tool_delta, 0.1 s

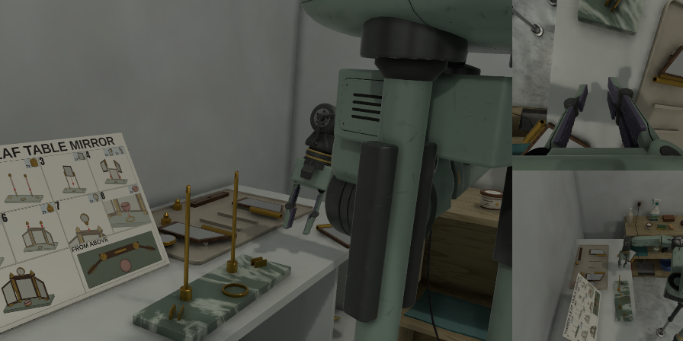R 116 356 1124, -23 97 -8, -92 -18 36, 34. Base. Camera 428, 1 21 98, 100 -5 0

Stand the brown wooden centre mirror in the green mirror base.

R483470488491510525500 B500500500
